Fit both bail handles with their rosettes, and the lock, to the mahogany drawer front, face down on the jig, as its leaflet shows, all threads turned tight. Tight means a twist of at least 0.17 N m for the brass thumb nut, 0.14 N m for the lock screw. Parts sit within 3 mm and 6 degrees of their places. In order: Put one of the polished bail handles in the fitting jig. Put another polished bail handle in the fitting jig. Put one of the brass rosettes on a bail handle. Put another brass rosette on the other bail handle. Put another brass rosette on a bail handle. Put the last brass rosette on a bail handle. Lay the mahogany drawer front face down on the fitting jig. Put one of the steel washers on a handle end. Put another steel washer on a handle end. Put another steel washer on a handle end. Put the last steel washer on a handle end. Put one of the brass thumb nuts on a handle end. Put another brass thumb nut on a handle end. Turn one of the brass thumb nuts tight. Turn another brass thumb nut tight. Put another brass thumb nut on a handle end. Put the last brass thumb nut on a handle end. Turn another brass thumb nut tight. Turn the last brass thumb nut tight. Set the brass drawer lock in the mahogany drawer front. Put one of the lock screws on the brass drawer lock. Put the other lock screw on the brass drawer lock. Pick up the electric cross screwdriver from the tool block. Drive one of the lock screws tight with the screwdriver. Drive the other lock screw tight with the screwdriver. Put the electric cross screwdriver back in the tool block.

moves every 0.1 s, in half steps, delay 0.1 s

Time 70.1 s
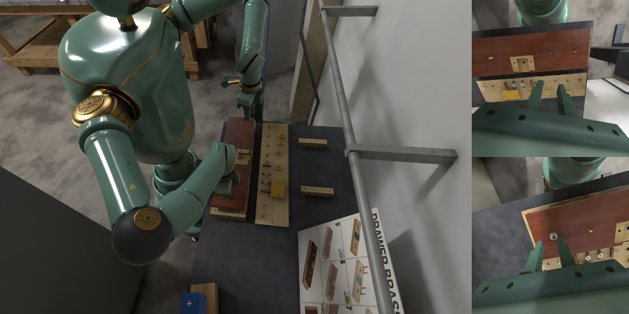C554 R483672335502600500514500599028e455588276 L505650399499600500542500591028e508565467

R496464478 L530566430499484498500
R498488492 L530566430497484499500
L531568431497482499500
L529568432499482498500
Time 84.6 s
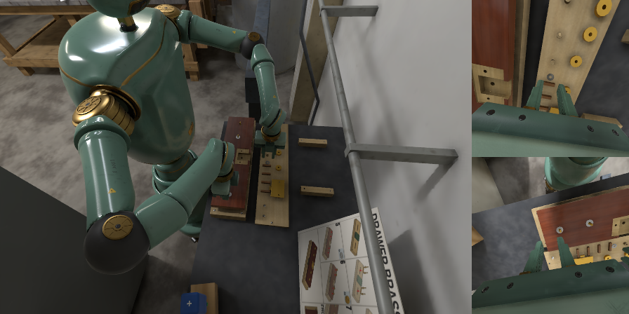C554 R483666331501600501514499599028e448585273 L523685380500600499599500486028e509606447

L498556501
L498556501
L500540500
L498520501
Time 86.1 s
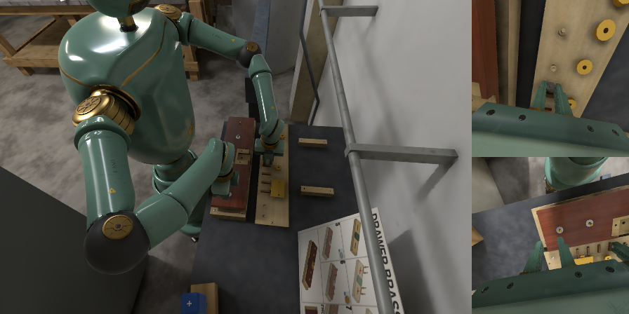C554 R483666331501600501514499599028e448585273 L523697380500600500599500486016e506612444

L497448504500500500490
L494426510
L484418521
L468432544
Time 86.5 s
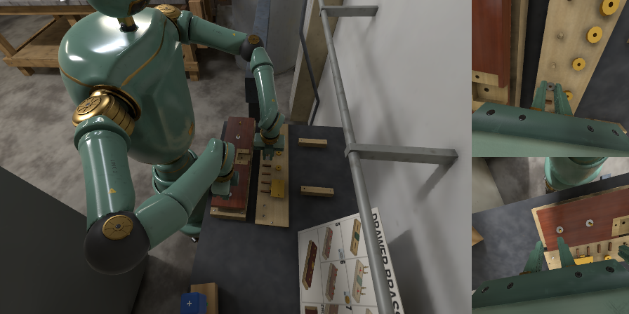C554 R483666331501600501514499599028e448585273 L522687381501600500599499485016e509606448

L454456565
L446472577e508462572
L445480580
L444486581
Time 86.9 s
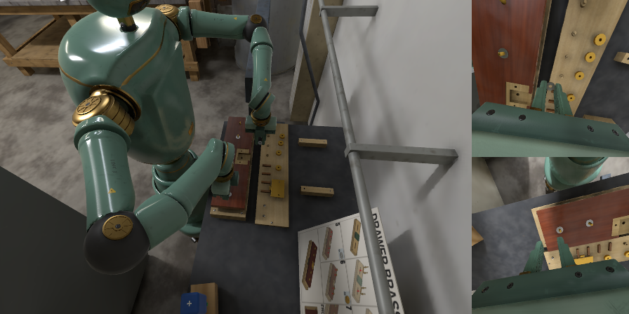C554 R483666331501600501514499599028e448585273 L513676394501600499599499485016e512596462

L441490580
L443494579
L447500575
L456504561
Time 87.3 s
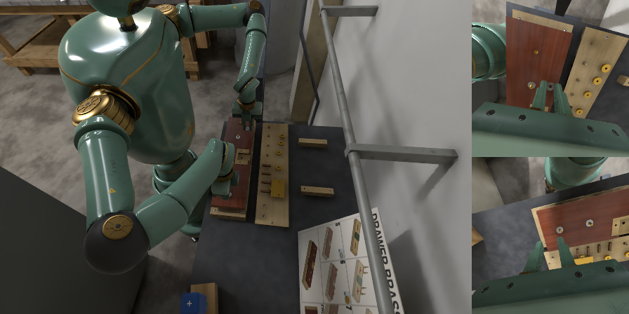C554 R483666331501600501514499599028e448585273 L501674411501600499599499485016e511592478

L468506544
L483504524
hold
hold
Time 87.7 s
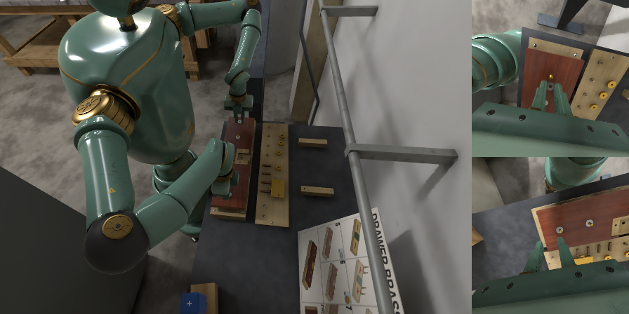C554 R483666331501600501514499599028e448585273 L495675421501600500599499485016e508592486

hold
hold
hold
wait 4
L500506509
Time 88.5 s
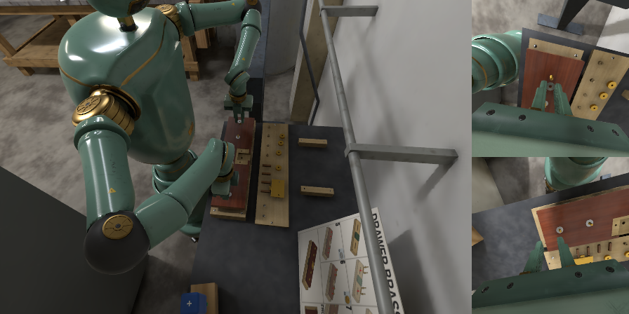C554 R483666331501600501514499599028e448585273 L495675421500600500599500485016e508592486

L502514517
L502514513
L500510504
L500508500
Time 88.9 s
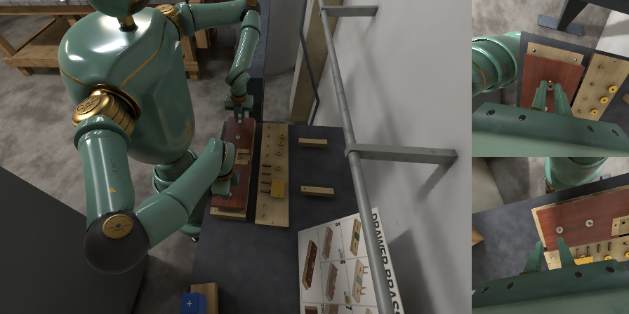C554 R483666331501600501514499599028e448585273 L495677423500600500599500485016e508594488

L499508498
hold
hold
hold
R519506522500476500510 L498510501
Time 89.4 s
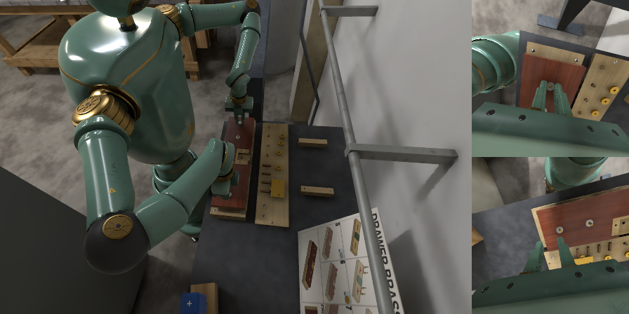C554 R483666331501600501514499599028e448585273 L495679423500600500599500486016e508595488

R541514547500450500500 L498520501
R557518566500432500500
R565520573500422500500 L500504500500500500512
R566520577500420500500
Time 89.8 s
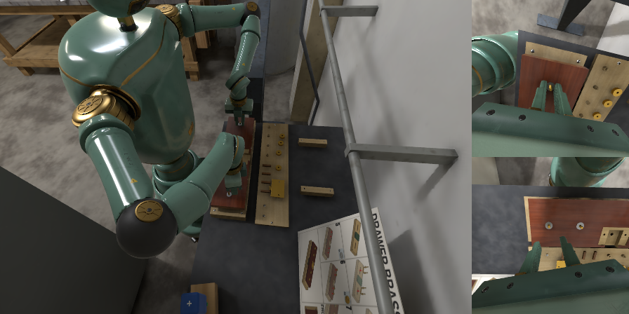C554 R490669340500600500482500598038e461586280 L495681423500600500599500485016e508597488

R564520578501418497500 L500496500
R567520579501418497500 L500476500
R567520579502418499500 L498456501
R566520577502418499500 L498448501
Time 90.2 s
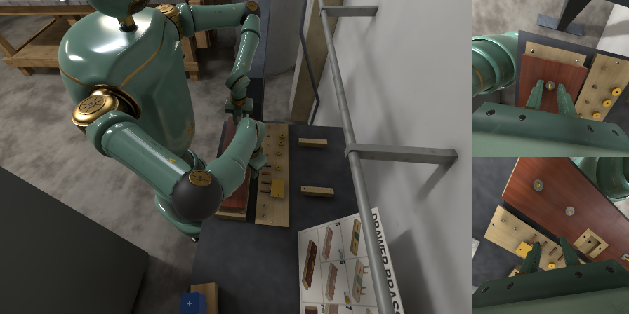C554 R505673356500600500428500570038e478591296 L495679423501600500599499486028e508595488

R566520577501418497500 L500452500
R566520577501420497500 L500470500
R567520579501420497500
R568520576501420497500
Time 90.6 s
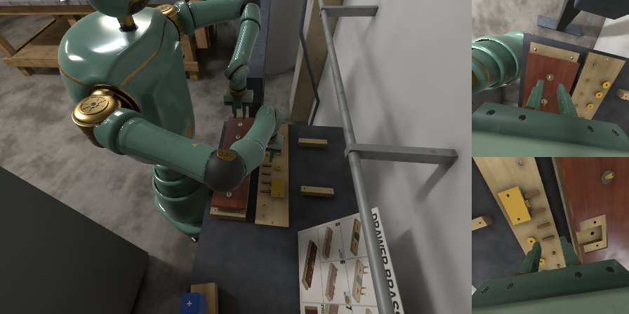C554 R520678373499600500401499515038e487599314 L495670423501600500599499486028e508588489

R564518571501424497500
R550514558501438497500
R536510542501454497500
R519504522501476497500
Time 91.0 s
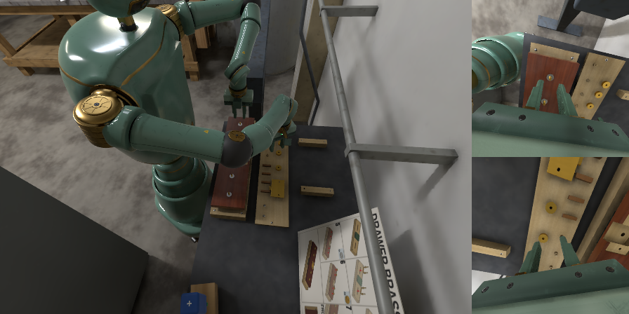C554 R533682389499600500408499461038e491607333 L495670423501600500599499485028e508588489

R507502505501492497500
hold
hold
R500498500
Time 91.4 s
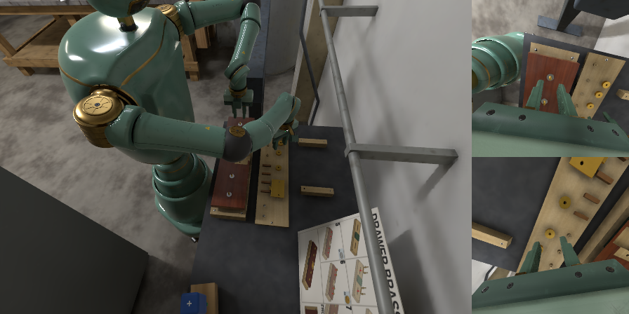C554 R535683391500600501413500451038e491609337 L495670423501600500599499485028e508588489

hold
hold
R500532500
R500562500
R500562500
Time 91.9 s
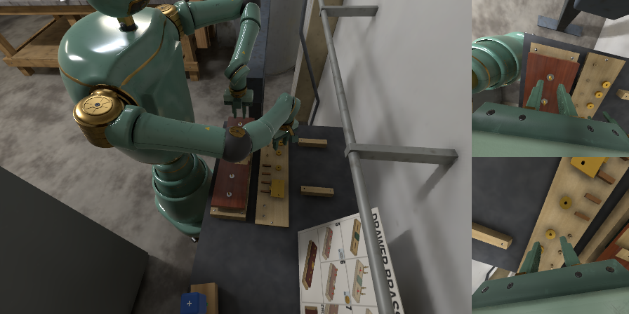C554 R536685391500600501413501451038e491610338 L495670423501600500599499485028e508588489

R500546500
R498524501499500498500
hold
hold
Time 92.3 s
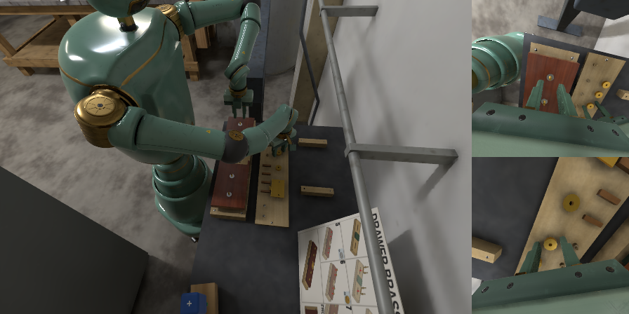C554 R536696392500600501413500451038e489617341 L495670423501600500599499485028e508588489

hold
hold
R499498498500500500474
hold
R500500500
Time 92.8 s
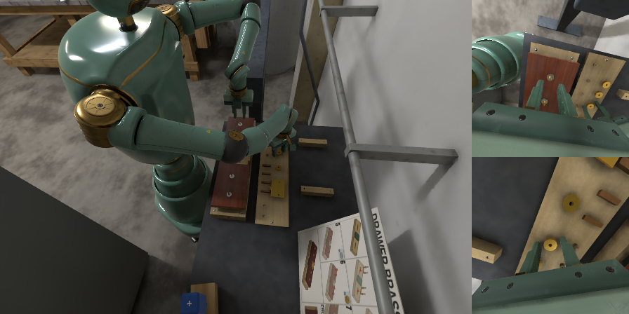C554 R536696391500600500413501451025e489617341 L495670423501600500599499485028e508588489

hold
hold
hold
R498470501500494500500e509478491
R497440499500484500500e514460478 L504500498500500500510
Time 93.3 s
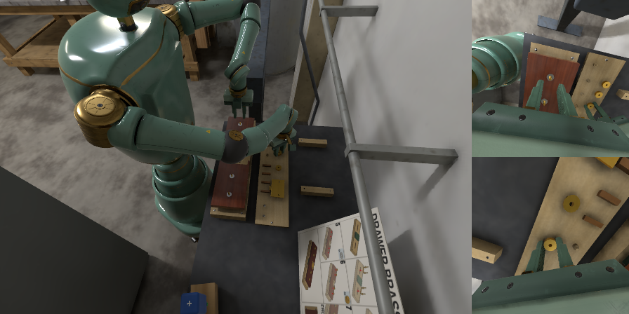C554 R536696391500600500413501451023e489617341 L495670423501600500599499485028e508588489

R486424489500450500500e510456457 L530504494
R469422477501416502500 L561510488
R449440460499400503500 L585516483
R434464447498396501500 L598520481
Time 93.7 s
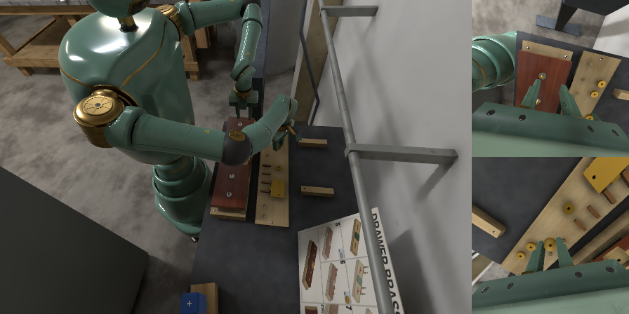C554 R533681389501600501436501423023e491608332 L502671422500600500599500485038e508589488

R425478443498396501500 L600526482
R422482440499396503500 L600530482
R422484440499396503500 L599530483
R422486440499396503500 L594530483
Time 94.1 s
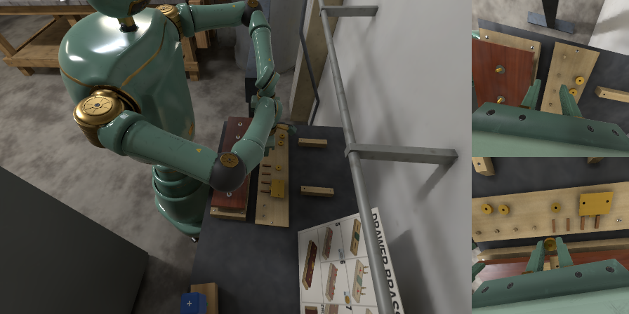C554 R517675377501600500509500400023e486607313 L524677418499600500599501485038e509595483

R422488440499396503500 L576526487
R422490440499398503500 L556518491
R422494440501398502500 L529508495
R424500444500400500500 L510502497
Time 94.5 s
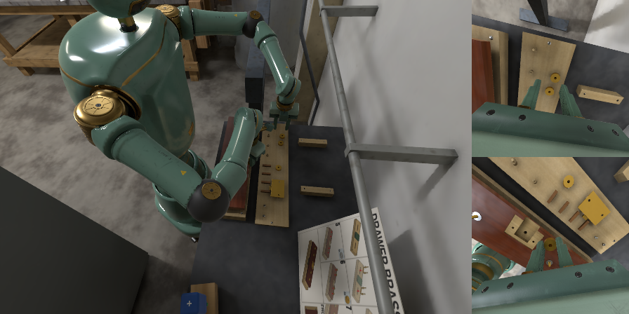C554 R501673364501600500576499436023e476607297 L540682415499600500599501485038e510601475

R434504452498416501500
R451504464498436501500
R474502479499464503500
hold
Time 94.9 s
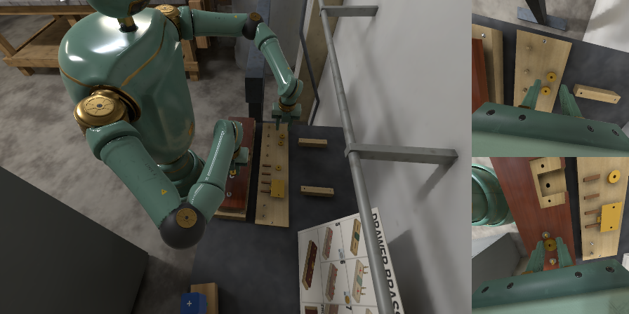C554 R487673354501600500600499493023e464609285 L542683415500600500599500485038e510601474

L500498500
hold
hold
hold
hold
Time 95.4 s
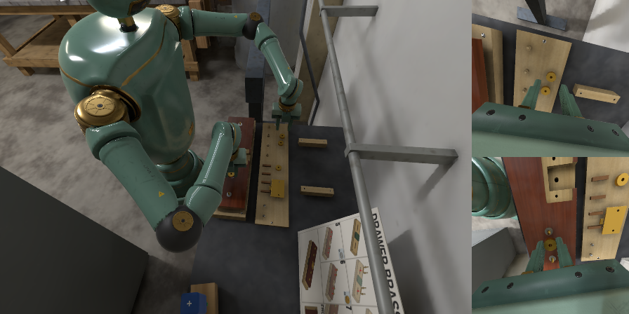C554 R486674353500600500600500498023e464609285 L542683415500600500599500486038e510601474

R498500501
hold
R499500503 L498502501
R499506512 L500528500
R499516521 L503558501
R500516518 L503562501
R501510506 L501548502
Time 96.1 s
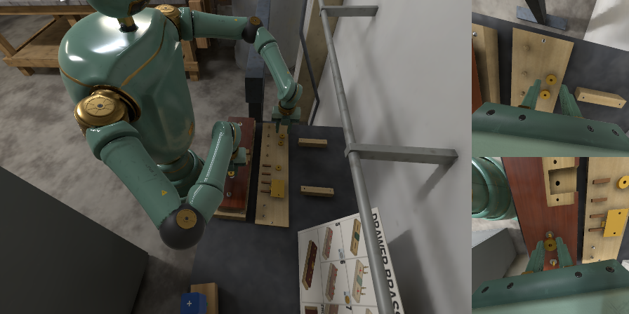C554 R486675355500600500600500498023e465611287 L542689415500600500599500486038e510605473

R498506501 L498524501
R498508501
L500500500
hold
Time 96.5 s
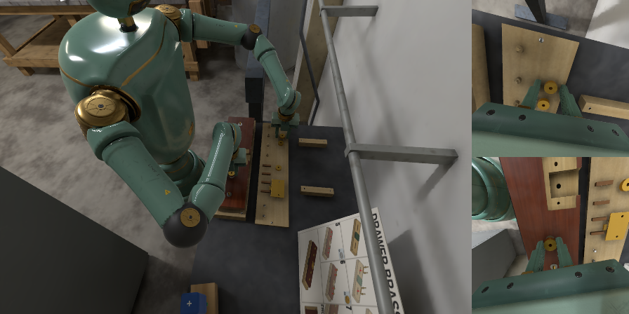C554 R486678356500600500600500498023e466612288 L542696415500600500599500486038e509610471

hold
L500498500500500500474
hold
hold
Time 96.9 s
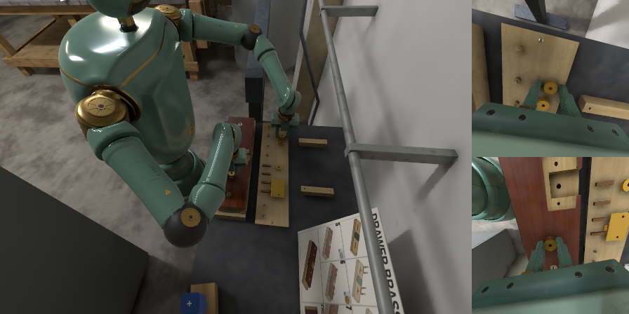C554 R486678356500600500600500498023e466613288 L542696415500600500599500486024e509610471

hold
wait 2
L498470501500488500500
L496440502500472500500e509454514
L487426504500442500500e510438520
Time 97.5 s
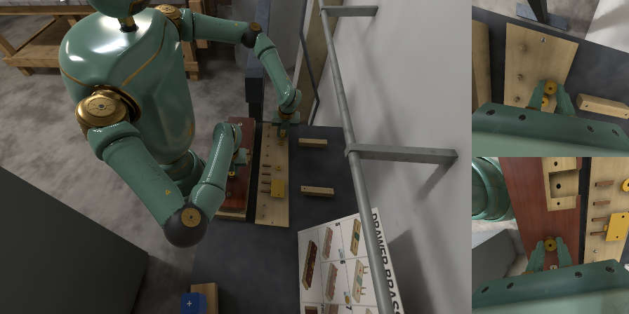C554 R486678356500600500600500498023e466613288 L542692415501600500600499492024e509608472

L471426505499412503500e505434524
L450438511499398503500e501436530
L432456515501396502500e497440530
L420470519501398502500
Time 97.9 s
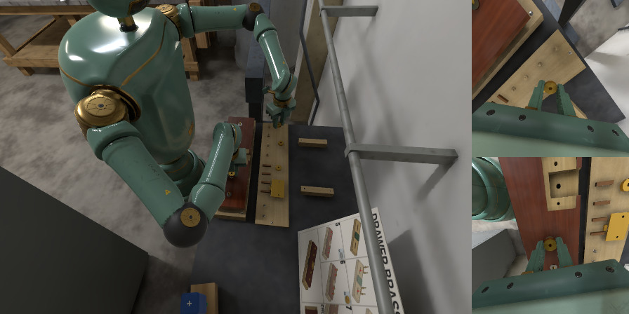C554 R486678356500600500600500498023e466612288 L534678417501600499584500554024e510594477

L418476518499398503500
L416484519499396503500
L414486520501396502500
L414492520501396502500
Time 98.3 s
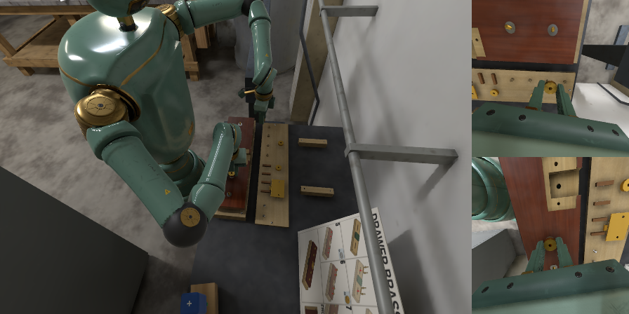C554 R486678356500600500600500498023e466612288 L517673421501600499522501598024e509584483

L416498519501398502500
L426502518499412503500
L443502515499432503500
L466502508501460502500
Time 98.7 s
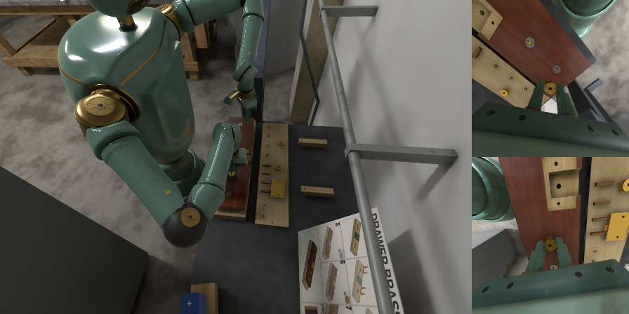C554 R486678356500600500600500498023e466612288 L500673425500600499454501589024e508578484

hold
L500500500500498500500
L500500500
hold
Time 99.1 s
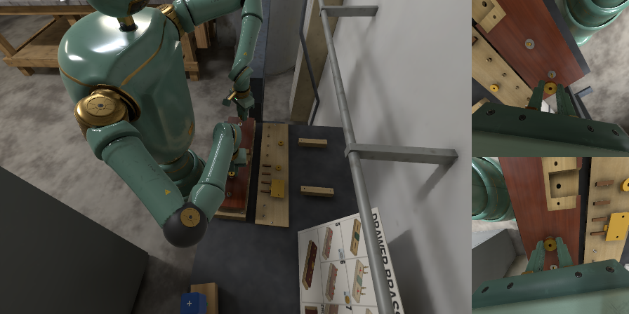C554 R486678356500600500600500498023e466612288 L498673425500600499444501583024e508578484

hold
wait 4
L490508494
L480518487
L484516490
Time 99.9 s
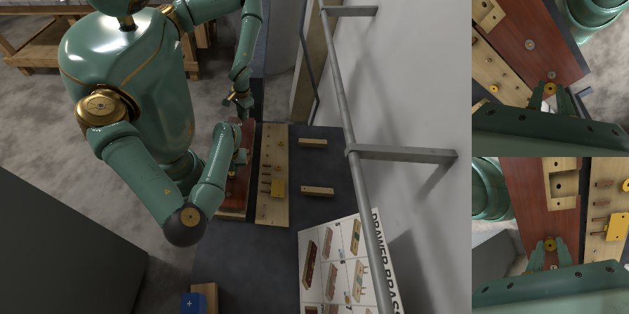C554 R486678356500600500600500498023e466612288 L497674425500600499444501583024e509579483

L494510496
L498508501
L500508500
L500506500
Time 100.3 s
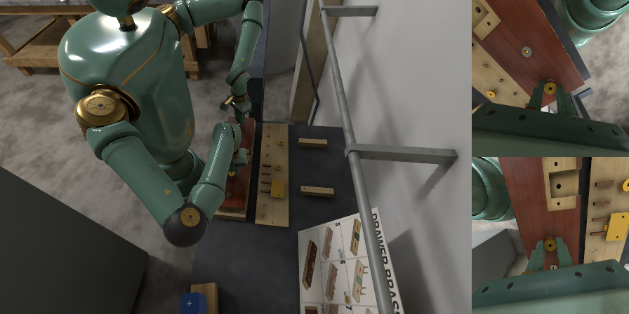C554 R486678356500600500600500498023e466612288 L495677423500600499444500583024e509581481

hold
hold
hold
R499508498 L500506500
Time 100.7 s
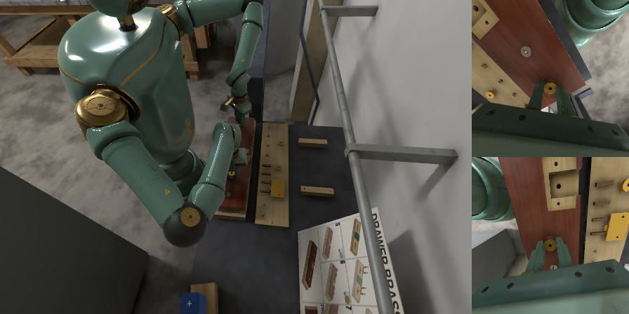C554 R486678356500600500600500498023e466612288 L495678423500600499444501583024e510582481

R500514500500508500500 L500512500500508500500e501518502
R498510501500548500500 L498508501500548500500e500518504
R498502501499590498500 L500502500500592500500
R498502501500608500500 L500502500500610500500
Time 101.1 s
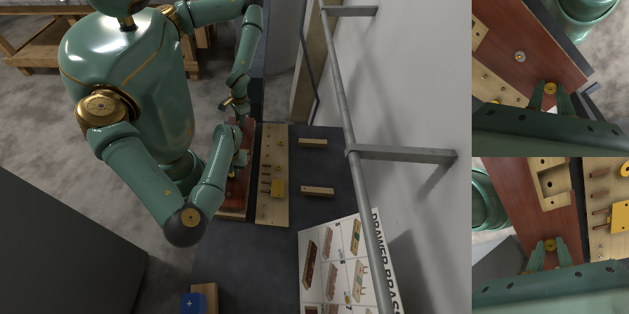C554 R486680356500600500596500473023e465613288 L495680423500600500466500594024e510584481

R500502500500612500500 L500502500498614501500
R500502500500614500500 L500502500498614501500
R500502500500614500500 L500502500499614498500
R500502500500614500500 L500502500499614498500
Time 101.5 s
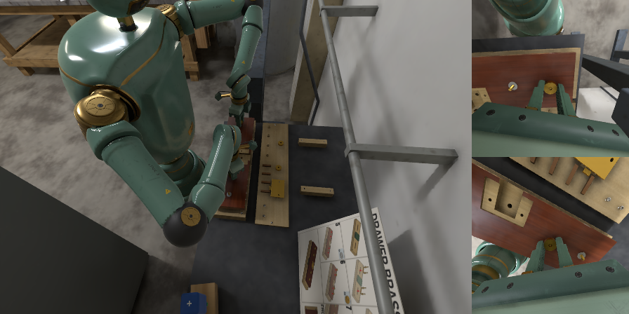C554 R486680356500600500544500410023e466612288 L495680423500600500549500587024e510585482

R500502500500614500500 L500502500498614501500
R500502500500614500500 L500502500500614500500
R500502500500614500500 L498500501500616500500
R500502500500614500500 L498500501500616500500
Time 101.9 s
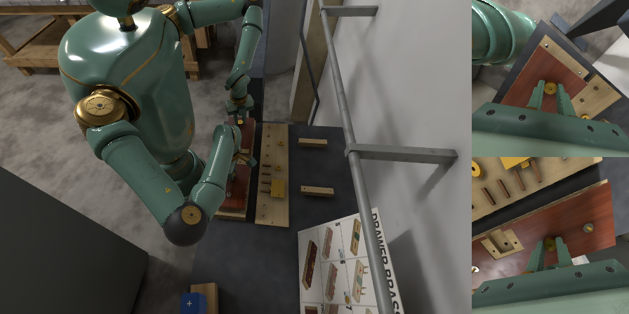C554 R486680356500600500461500408023e466611288 L495680423500600500598500518024e510585482

R500502500500614500500 L500500500500614500500
R500502500500614500500 L500500500500614500500
R500502500500614500500 L500500500498614501500
R500502500500614500500 L500500500497612499500
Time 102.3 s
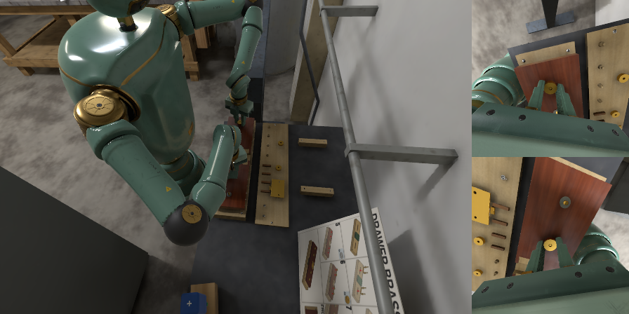C554 R486680356500600500405500470023e467610288 L495680423500600500577500436024e510586482

R500502500500614500500 L500500500499614498500
R499502498500614500500 L501500502499614498500
R499502498500614500500 L501500502500614500500
R499502498500614500500 L500500500499614498500
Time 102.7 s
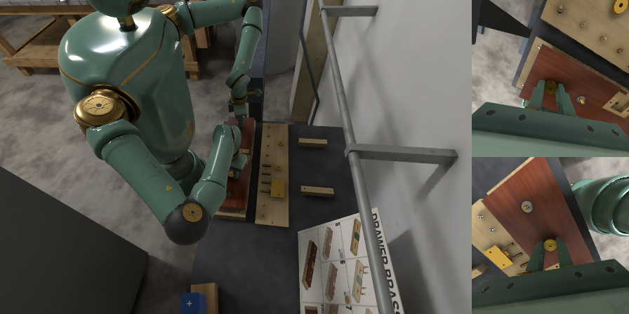C554 R486680356500600500415500553023e467609288 L495680423500600500502500400024e509587483

R499500498500614500500 L500500500497614499500
R497500499500614500500 L500500500498614501500
R497500499500614500500 L500500500500614500500
R498500501501612502500 L500500500499614498500
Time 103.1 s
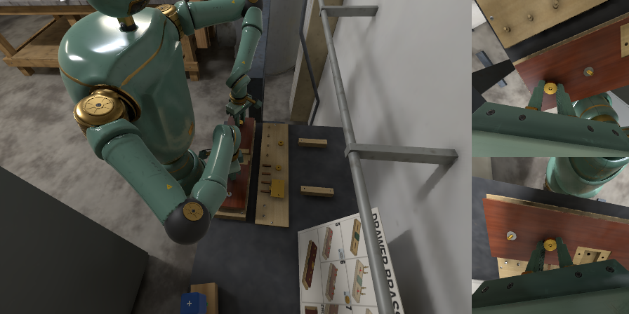C554 R486680356501600500485500599023e468608288 L495680423500600500425500434024e509587483

R498500501501612502500 L500500500497614499500
R498500501500614500500 L500500500498614501500
R498500501500598500510 L500500500500598500510
R498500501500516500500 L499500498500518500509
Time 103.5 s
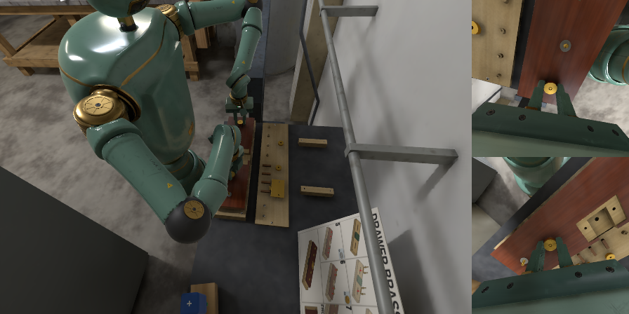C554 R486680356501600500564500577023e468607288 L495680423500600500401500513025e509588484

R500500500500432500500 L500500500500434500500
R500500500500394500500 L498500501500394500500
R499500498500388500500 L498498501500386500500
R500500500500386500500 L500498500500388500500
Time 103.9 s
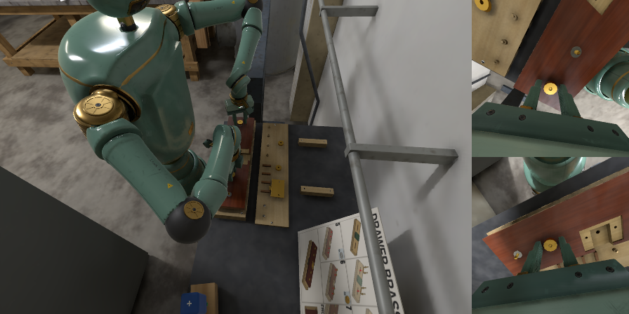C554 R486680356500600500521500598033e468608288 L495680423500600499406500467034e509588484

R500498500500386500500 L500500500500388500500
R500498500500386500500 L498500501500386500500
R498500501500388500500 L498500501500386500500
R498500501500388500500 L500500500502388499500
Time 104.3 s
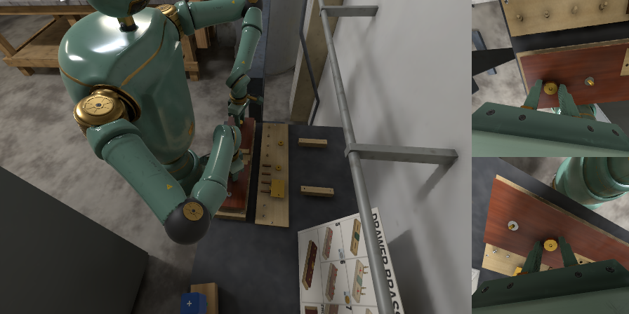C554 R486680356500600500440500580033e468608288 L495680424500600499464499407033e509588484

R500500500500386500500 L500498500502388499500
R499500498500386500500 L499498498500388500500
R500498500500388500500 L497500499500388500500e502492495
R500498500500388500500 L498500501500386500500
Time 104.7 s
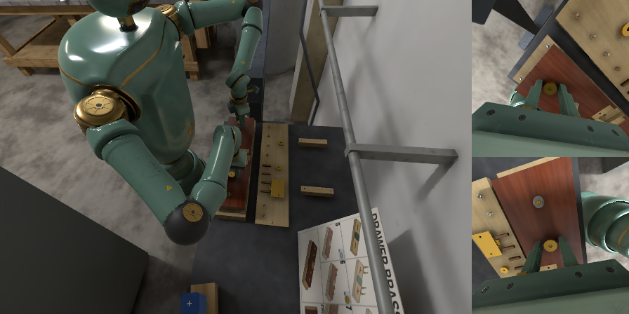C554 R486680356500600500401500517033e467609288 L495680423501600500537499407033e509587483

R500500500499386498500 L500500500500386500500
R500500500499388498500 L500500500501388502500
R498498501500388500500 L498498501501388502500
R498498501500388500500 L500498500500388500500
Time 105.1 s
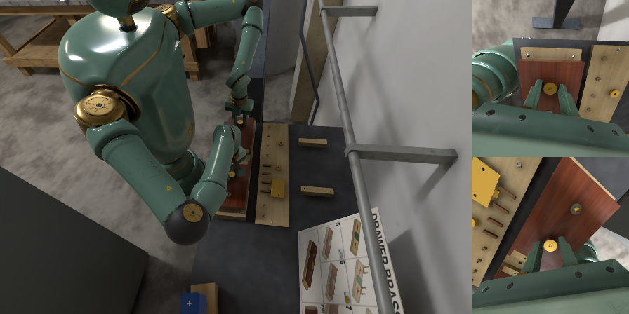C554 R486680356500600500423500436033e467610288 L495680423500600500595500467033e509586482

R500500500500386500500 L499500498500388500500
R500500500500386500500 L499500498500388500500
R500500500500388500500 L498500501500386500500
R498500501500388500500 L498498501500386500500
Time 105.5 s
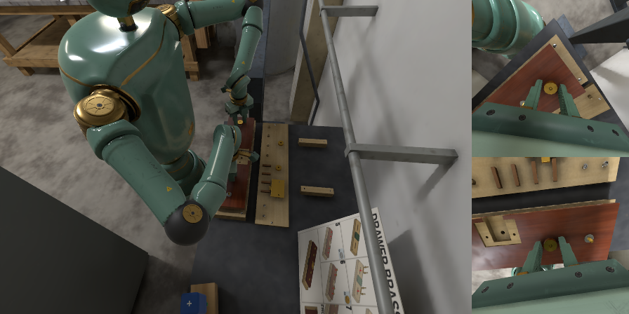C554 R486680356500600500509500400033e467610288 L495680423500600500581500559033e510586482

R498498501500386500500 L500498500500388500500
R500498500502386499500e492512497 L500500500500388500500
R500500500502388499500 L500500500500388500500
R498500501500388500500 L500498500500388500500
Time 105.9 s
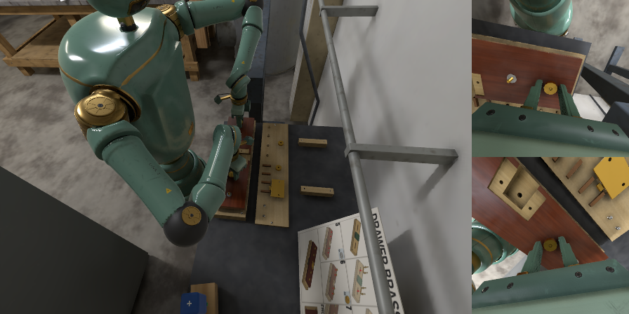C554 R486680356500600500575500434033e466612288 L495680423500600500518500598033e510585482

R498498501500404500481 L498498501500402500481
R500500500500482500500 L498500501500482500500
R500500500500568500500 L499500498500568500500
R500500500500606500500 L499500498500606500500
